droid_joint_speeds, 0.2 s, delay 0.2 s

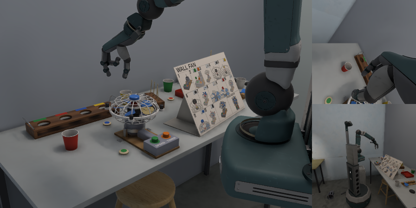R joints 11 -4 124 23 -8, 506 -77 309, -1 -9 -100, 100 -7 0, 25, tips 15 19 124, 16 74 125, 6 43 75. Torso joints 638. Base. Camera 123 785 580, 26 -89 -37, -96 -29 2

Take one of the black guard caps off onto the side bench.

[0.00, 0.00, 0.00, 0.00, 0.00, 0.74, 0.000, 0.000, 0.000, 0.000, 0.000, 0.000, 0.000, 0.000, 0.000, 0.000, 0.000, 0.000, 0.00]
